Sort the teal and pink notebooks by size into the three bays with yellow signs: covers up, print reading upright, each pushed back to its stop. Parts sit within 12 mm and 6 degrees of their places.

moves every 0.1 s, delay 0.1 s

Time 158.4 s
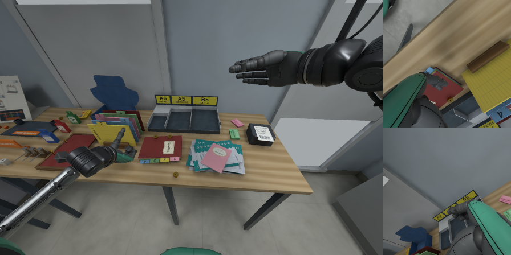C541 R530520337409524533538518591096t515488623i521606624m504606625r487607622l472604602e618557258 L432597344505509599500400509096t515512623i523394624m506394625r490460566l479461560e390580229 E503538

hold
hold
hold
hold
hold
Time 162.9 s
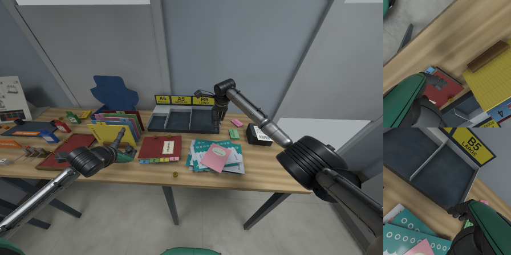C541 R529601374499594466506534594096t515488623i521606624m504606625r487607622l472604602e568560293 L432597344505509599500400509096t515512623i523394624m506394625r490460566l479461560e390580229 E503538

R501508494495502501500
R501503497
R500501499499500500500
R500500500
hold
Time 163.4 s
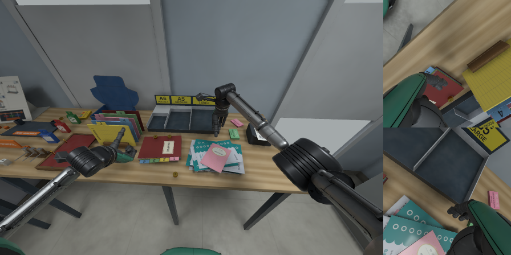C541 R530605371496591458508542590096t515488623i521606624m504606625r487607622l472604602e566561293 L432597344505509599500400509096t515512623i523394624m506394625r490460566l479461560e390579229 E503538

hold
R500505500
R500512500
R500522499
R500529499501500500500
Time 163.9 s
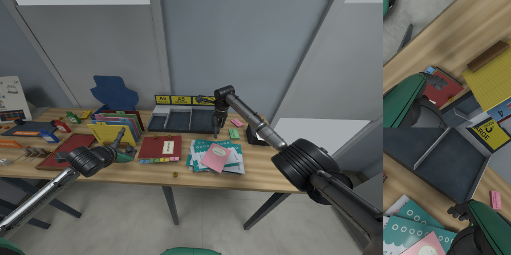C541 R529608371497591458508543590096t515488623i521606624m504606625r487607622l472604602e566562293 L432597344505509599500400509096t515512623i523394624m506394625r490460566l479461560e390579229 E503538

R500533500
R501532500
R501526500
R500519500
R499512500
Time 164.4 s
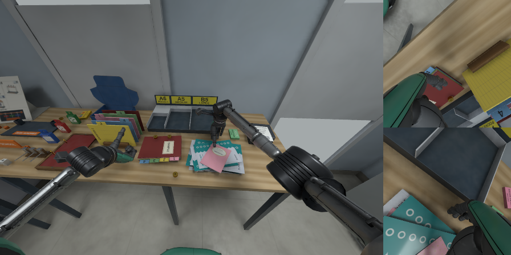C541 R530623371497591458508542590096t515488623i521606624m504606625r487607622l472604602e564566291 L432597344505509599500400509096t515512623i523394624m506394625r490460566l479461560e390579229 E503538

R500508499
hold
Rm501503501
Rm501504501
hold
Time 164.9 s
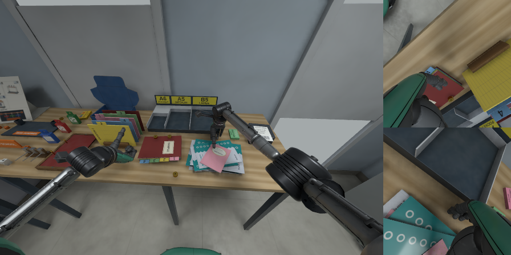C541 R529624372497592461508540592096t515488623i521606624m503603625r487607622l472604602e563567291 L432597344505509599500400509096t515512623i523394624m506394625r490460566l479461560e390580229 E503538

Rm501506500
R500505497m501507500
R500503496
R500501496m502507500
R501499494m502507500
R501499489
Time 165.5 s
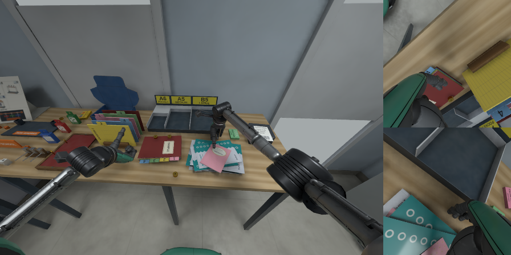C541 R529624371497592460508540591096t515488623i521606624m504607626r487607622l472604602e564567290 L432597344505509599500400509096t515512623i523394624m506394625r490460566l479461560e390580229 E503538

R503500483
R504501480m501499500
R505502479m500497500
R504502479m499496500
R504501479m499496500
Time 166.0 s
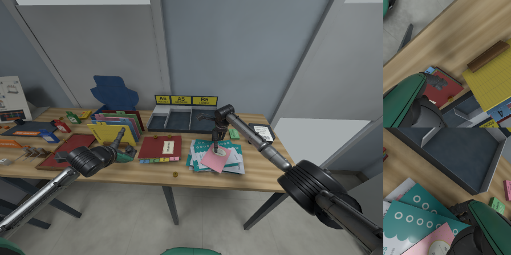C541 R531623363497592460508540591096t515488623i521609623m506611625r487607622l472604602e571573286 L432597344505509599500400509096t515512623i523394624m506394625r490460566l479461560e390579229 E503538

R504501478m499496501
R504501478i500496501m499495501
R503501478i500496502m499495501
R504501479m499495501
R504500479i500496502m499495501e514504489
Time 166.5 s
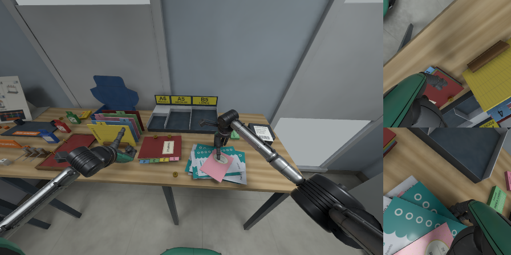C541 R532624353496591460508541591096t515488623i521607624m504608625r487607622l472604602e578578279 L432597344505509599500400509096t515512623i523394624m506394625r490460566l479461560e390579229 E503538

R504500481
R503496493
R502490506i500496501
R500475510m500501500
R500465506500500500500i500503499m500502500
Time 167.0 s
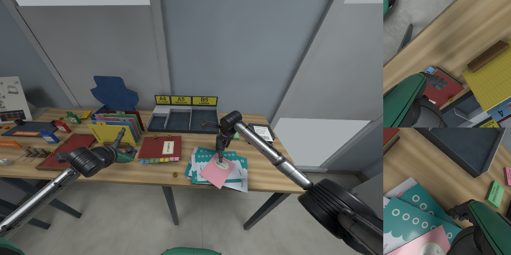C541 R534621350496591459508542591096t515488623i521600626m504604626r487607622l472604602e582579277 L432597344505509599500400509096t515512623i523394624m506394625r490460566l479461560e390580229 E503538

R502464501504499500500i500506498m500502500
R506471497508497501500i500507498
R510481494512496502500
R513489492515495502500
R514492491517494502500
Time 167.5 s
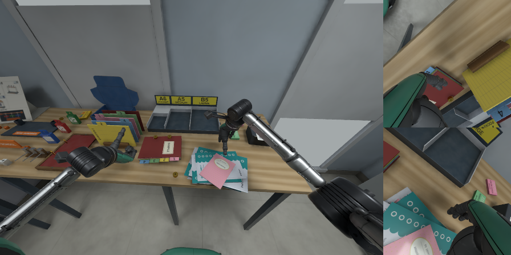C541 R538607349496596474502526596096t515488623i521606624m504606626r487607622l472604602e590577273 L432597344505509599500400509096t515512623i523394624m506394625r490460566l479461560e390580229 E503538

R514492491518494502500m500501500
R514493490518494502500
R514493491518494502500
R514493491518494502500
R514493491517494502500
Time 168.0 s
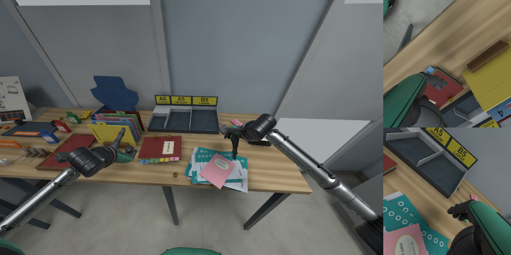C541 R544603346495600503492496600096t515488623i521606624m504606626r487607622l472604602e603579260 L432597344505509599500400509096t515512623i523394624m506394625r490460566l479461560e390580229 E503538

R514493491517494502500
R515493491518494502500e527484464
R515494491518494502500
R514494491518494502500
R514494492518494502500
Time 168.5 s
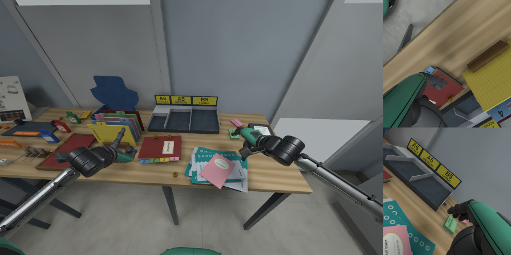C541 R551599342489594534482465592096t515488623i521606624m504606626r487607622l472604602e616572241 L432597344505509599500400509096t515512623i523394624m506394625r490460566l479461560e390579229 E503538

R513494492517494502500
R510495493514495502500
R507497495510496501500
R504499498506498500500
hold
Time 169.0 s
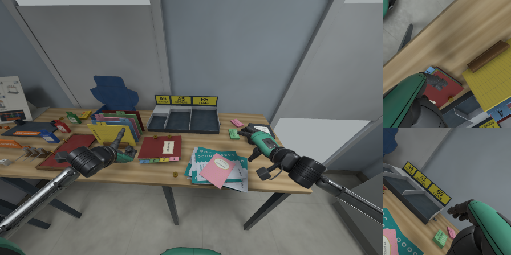C541 R556596339483582555476443578096t515488623i521606624m504606626r487607622l472604602e622566227 L432597344505509599500400509096t515512623i523394624m506394625r490460566l479461560e390579229 E503538

hold
hold
B499500500
B493502500
B481506500
B466511500
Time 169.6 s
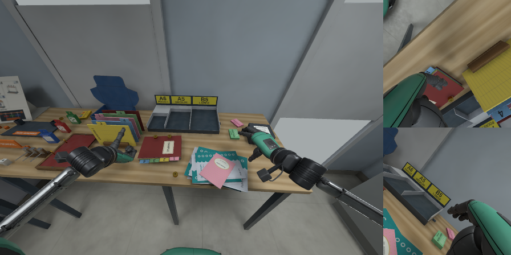C541 R557596339483582555476442578096t515488623i521606624m504606626r487607622l472604602e621566225 L432597344505509599500400509096t515512623i523394624m506394625r490460566l479461560e390579228 E503538

R498496494 B454514500
B445516500
B442517500
B443518501
B449516501
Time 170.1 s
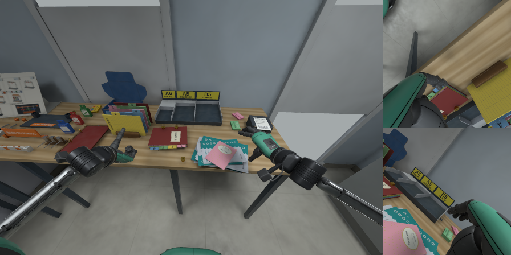C541 R557596340483582555476442578096t515488623i521606624m504606626r487607622l472604602e622566226 L432597344505509599500400509096t515512623i523394624m506394625r490460566l479461560e391580229 E503538

B457513500
B468509500
B482506500
hold
hold
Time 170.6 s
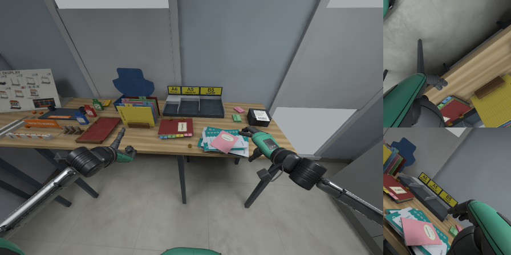C540 R557595340483581556476442578096t515488623i521606624m504606626r487607622l472604602e622567227 L432597344505508600500400508096t515512623i523394624m506394625r490460566l479461560e391580230 E503538

hold
hold
hold
hold
hold
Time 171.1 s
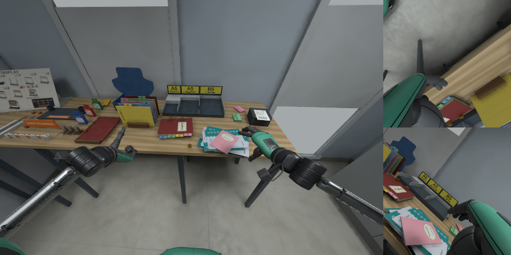C541 R557596340483582555476442578096t515488623i521606624m504606626r487607622l472604602e622566226 L432597344505509599500400509096t515512623i523394624m506394625r490460566l479461560e390580229 E503538

hold
hold
hold
hold
Rt517509502i501507497m500503499r500501500
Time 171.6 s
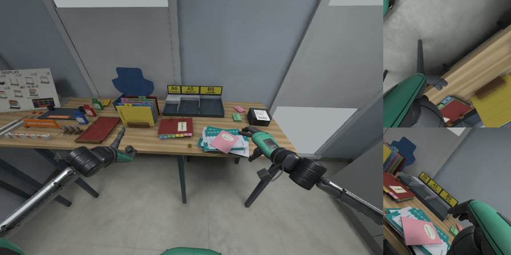C541 R557596339483582555476442578096t515488623i521606624m504606626r487607622l472604602e622566225 L432597344505509599500400509096t515512623i523394624m506394625r490460566l479461560e390580228 E503538

Rt548539497i503520490m500515497r499508497l499502499
Rt558569479i504529481m501527492r498521491l496506496
Rt536587460i505530476m501537482r497525486l492512490
Rt495579455m501526485r496526482l491514488
Rt477549471i502510489m500513490l492513487
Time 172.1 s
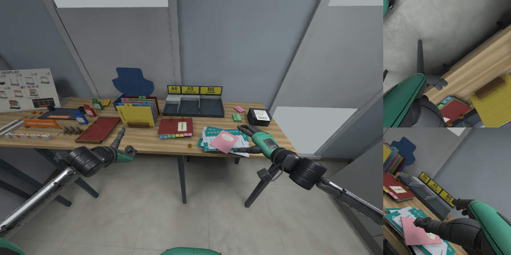C541 R557596339483582555476442578065t579554604i525633609m504636617r485627613l468610599e622566226 L432597344505509599500400509096t515512623i523394624m506394625r490460566l479461560e390580229 E503538

Rt485517491i500503496m500507493r499506495l496505495
Rt495500502i497493507m500497502r500499500l498502497
Rt496486510i491463523m499460519r501476515l500492507
Rt487473512i492431525m500412507r504426513l505458516
Rt476462506i496423513m502407469r506406476l514426498
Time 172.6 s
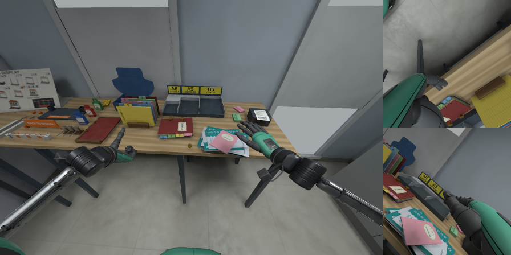C541 R557596339483582555476442578012t557592585i520616620m504623622r484625613l461615593e622566226 L432597344505509599500400509096t515512623i523394624m506394625r490460566l479461560e390580229 E503538

Rt469460495i499451501m502441453r506432450l516432465
Rt478470494i499479497r502475455l504463460
Rt487484496i500496499r501497481l505493474
Ri500497499m500499494r500500494l503501491
R499500501t496498498m500500496l501501496
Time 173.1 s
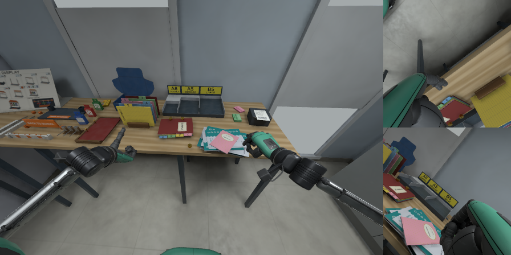C541 R557596339483582555476442578000t525547583i517554626m506543579r490540568l476538564e622566226 L432597344505509599500400509096t515512623i523394624m506394625r490460566l479461560e390580229 E503538

R496504505500501500500t498498498i500495499
R492509511500502500500
R485515521500504500500
R479521529500505500500
R474524534500506500500
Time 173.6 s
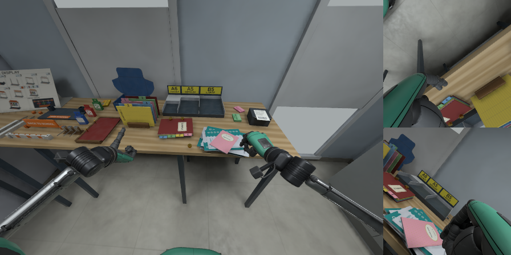C541 R554599344485582556478442579000t521544581i517547624m506543575r490540566l477539560e617574230 L432597344505509599500400509096t515512623i523394624m506394625r490460566l479461560e390580229 E503538

R473525535500506500500
R474525534500505500500
R476525532500504500500
R479525528500503500500
R483524524
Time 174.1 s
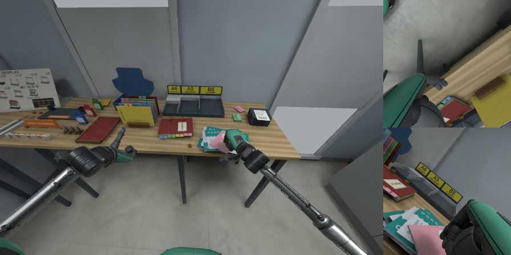C541 R541612362490582556486443581000t521544581i517546624m506543575r490540566l477539560e596592243 L432597344505509599500400509096t515512623i523394624m506394625r490460566l479461560e390580229 E503538

R490520514
R497514505
R501509500
R501506499
hold
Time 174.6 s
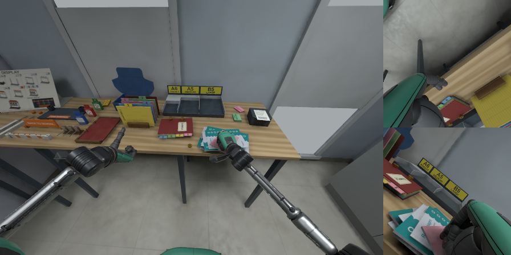C541 R536621369490582557487443581000t521544581i517546624m506543575r490540566l477539560e587596248 L432597344505509599500400509096t515512623i523394624m506394625r490460566l479461560e390580229 E503538

Ri500502501
hold
hold
R495498503
R488493505e496499510
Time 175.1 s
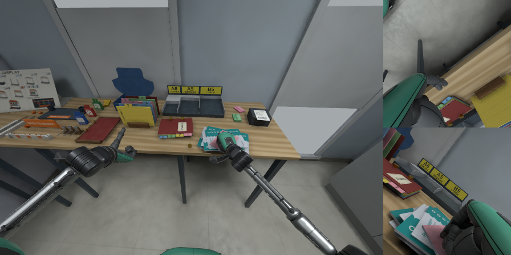C541 R536621369490582557487442581000t521544581i517549625m506543575r490540566l477539560e586596247 L432597344505509599500400509096t515512623i523394624m506394625r490460566l479461560e390580229 E503538

R475494510
R468498512i500499500
R475503509
R491506502
R505505496
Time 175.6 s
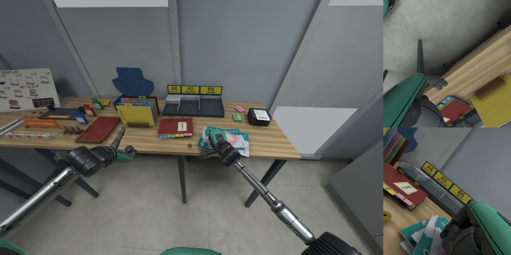C541 R525620373491582556487443581000t521544581i517548625m506543575r490540566l477539560e578597253 L432597344505509599500400509096t515512623i523394624m506394625r490460566l479461560e391579228 E503538

R511502491
R512500485
R512500479
R513500477
R514499478
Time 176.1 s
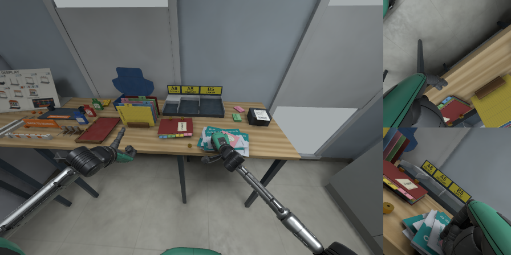C541 R529622367490582557487443581000t521544581i518547624m506543575r490540566l477539560e582598247 L432597344505509599500400509096t515512623i523394624m506394625r490460566l479461560e390579229 E503538

R515500479
R516500480
R518500481
R518499483
R514493488e518491490
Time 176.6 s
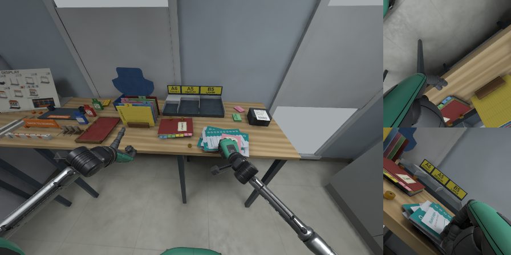C541 R537622356491582557487443581000t521544581i518547624m506543575r490540566l477539560e590597236 L432597344505509599500400509096t515512623i523394624m506394625r490460566l479461560e390579229 E503538

R508487493
R503489497
hold
hold
hold
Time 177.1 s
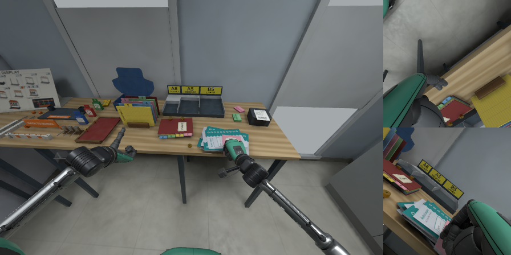C541 R541618352491582557487443581000t521544581i518547624m506543575r490540566l477539560e596594234 L432597344505509599500400509096t515512623i523394624m506394625r490460566l479461560e390579229 E503538

R502492500
R505484500
R516474499
R528470496
R536470490502501500500
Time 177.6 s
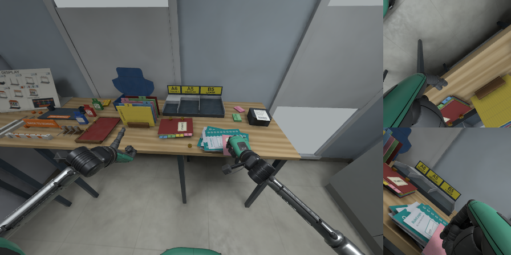C541 R547609352491582557487443581000t521544581i518547624m506543575r490540566l477539560e604588234 L432597344505509599500400509096t515512623i523394624m506394625r490460566l479461560e390579229 E503538

R539474483503502500500
R539477477504502501500
R537480476505502501500
R530485480504501500500
R521490486503501500500
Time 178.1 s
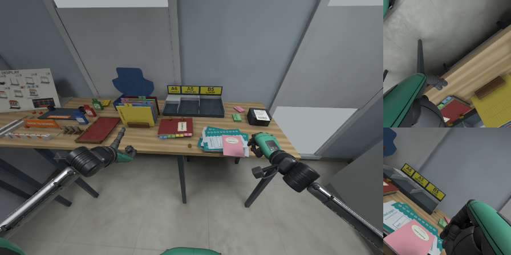C541 R565598342491578562490437577000t521544581i518547624m506543575r490540566l477539560e614578222 L432597344505509599500400509096t515512623i523394624m506394625r490460566l479461560e390579229 E503538

R511495493
hold
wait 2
Rt500501502i499504501
Rt499500514i499518504m500501511
Rt497483536i499537504m499515534
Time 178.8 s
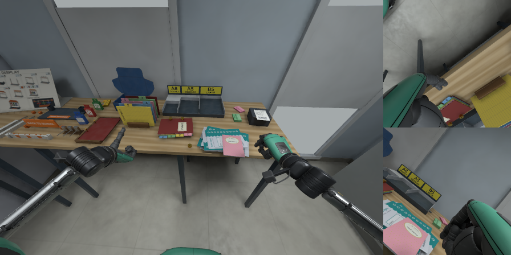C541 R569596340492577564490436576000t521544581i517547624m506543575r490540566l477539560e616574216 L432597344505509599500400509096t515512623i523394624m506394625r490460566l479461560e390579229 E503538

Rt495455540i503549500m499537546l501500500
Rt495446525i506539498m501557536
R500499500t497462507i505525496m501542515
Rt499483498i504513496m501527501
Rm501511499
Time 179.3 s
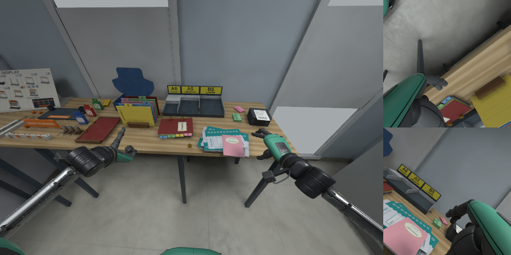C541 R569596340492577563490436576090t515493624i522600626m506595626r490540566l478539560e616574216 L432597344505509599500400509096t515512623i523394624m506394625r490460566l479461560e390579229 E503538

hold
R500500500e497504498
Re488514494
Re480523491
Re475526491
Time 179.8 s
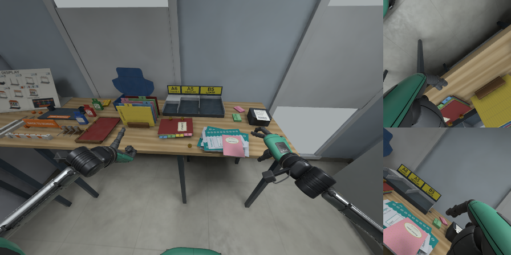C541 R569596340492577564490436576096t515488623i523601626m507606625r490540566l478539560e614576215 L432597344505509599500400509096t515512623i523394624m506394625r490460566l479461560e390579229 E503538

R499501500e474525492
Re472524493
Re470524494
Re467523496
R499499500500499500500e465522497
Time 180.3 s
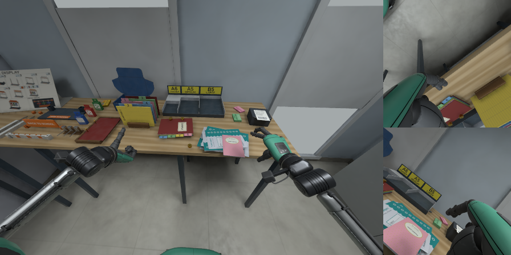C541 R569596340492577564491436576096t515488623i523601626m507606625r490540566l478539560e597591211 L432597344505509599500400509096t515512623i523394624m506394625r490460566l479461560e390580229 E503538

R498500499500498501500t500508501i501499500m500496500e473516498
R496502499502493502500t500513501i501493500m500491500e504498497
R495503499505489503500t500515501i500492499m500488500e532479497
R494503498507486504500t500512500m500488500
R493504498508484505500t500512500i500493499m500488500
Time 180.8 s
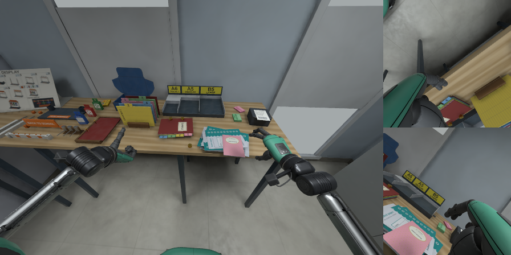C541 R568596340485574565486433573080t515501624i524593626m507597625r490540566l478539560e597592210 L432597344505509599500400509096t515512623i523394624m506394625r490460566l479461560e391580229 E503538

R492504498508483505500t500513500i500489500m500488500
R493503499508484505500t500506500i500487500m500488500
R495503500509485506500t500503500i500489500m500489500
R496505499509487506500t500502500i500495500m500495500
R494507497508493504500t500503500i500497500m500497500
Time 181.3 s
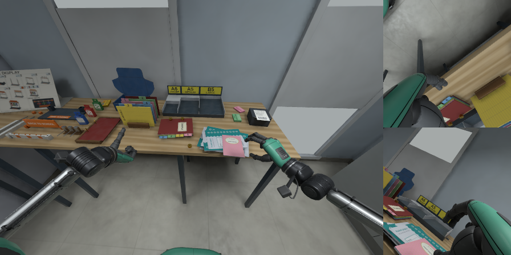C541 R562598339460562568474421556049t515514624i523578625m506578625r490540566l478539560e623564221 L432597344505509599500400509096t515512623i523394624m506394625r490460566l479461560e390580229 E503538

R488510496508500502500t500503500
R484512496509508501500t500504499i500497499m500496499l501500499
R484514496509514501500t499500500i500499500m500499500l501500500
R485515496509516500500t499500500m500501500
R485515496509517500500
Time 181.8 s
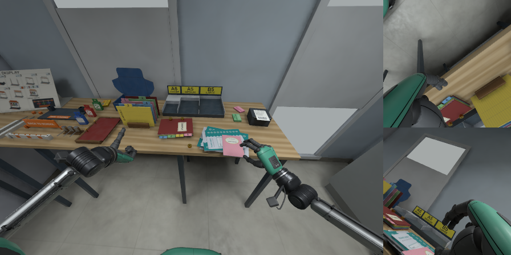C541 R556604338463547580481412543041t515518624i523574625m506574625r490540566l479539560e611580216 L432597344505509599500400509096t515512623i523394624m506394625r490460566l479461560e390580229 E503538

R485516497509517500500t500501500m500501500
R485516497508517500500
R484516498509517500500
R484515498509516500500
R484515498509516500500
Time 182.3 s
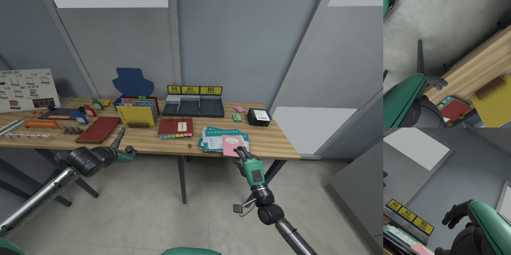C541 R551611337488535593492406534041t515519624i523575625m506575625r490540566l479539560e589596208 L432597344505509599500400509096t515512623i523394624m506394625r490460566l479461560e390580229 E503538

R485515498509517500500e459515505
R485515499509517500500e465512512
R486515499509516500500e468510517
R486515499508516500500e467509519
R486515499508516500500e470507522
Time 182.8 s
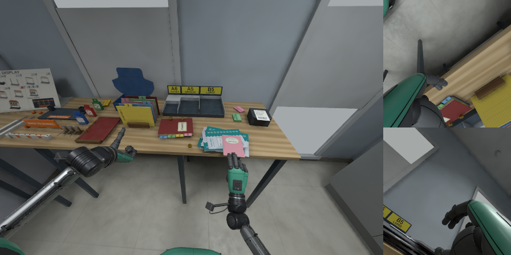C541 R545618336516520597501402520041t515519624i523575625m506575625r490540566l479539560e568603212 L432597344505509599500400509096t515512623i523394624m506394625r490460566l479461560e390580229 E503538

R488511500506513500500e477505521
R492507500504509500500e485502516
R497503500502504500500
hold
hold
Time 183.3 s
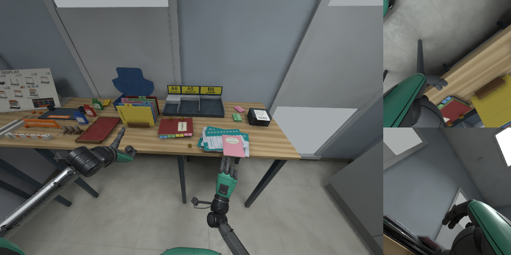C541 R540623336535510593504401510041t515519624i523575625m506575625r490540566l479539560e558605221 L432597344505509599500400509096t515512623i523394624m506394625r490460566l479461560e390579229 E503538

R502501504t500504500i500496500m500496500
R504501509t500505500i500495500m500495500e505500510
R507502515i500495500m500495500e509500517
R509502520t500504500i500495500m500495500e507500520
R509503522t500504500i500495500m500495500e502500520
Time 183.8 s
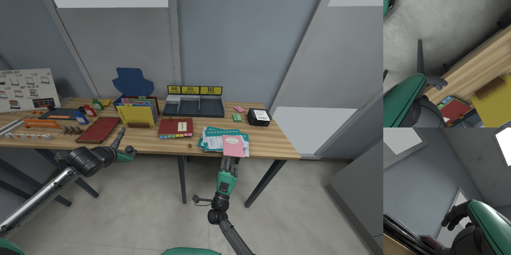C541 R542624339535510593504401510033t515523624i523570625m506571625r490540566l479539560e559606225 L432597344505509599500400509096t515512623i523394624m506394625r490460566l479461560e390580229 E503538

R508502521t500504500i500495500m500495500e500500519
R508502520t500504500i500495500m500495500
R507502518t500504500i500495500m500495500
R505501511t500504500i500495500m500495500
R502500504t500504500i500495500m500495500
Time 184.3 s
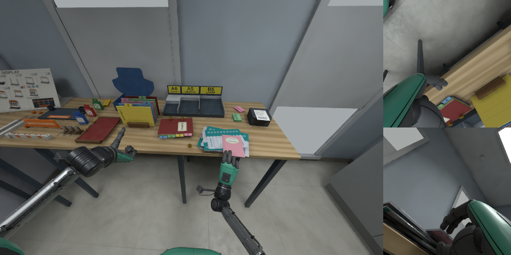C541 R546625350535510593504401510019t515529624i524562625m506563625r490540566l479539560e560605235 L432597344505509599500400509096t515512623i523394624m506394625r490460566l479461560e390580229 E503538

Rt500505500i500495500m500495500
Rt500505500i500494500m500495500
Rt500505500i500494500m500495500
Rt500505500i500494500m500495500
Rt500505500i500498499m500495500
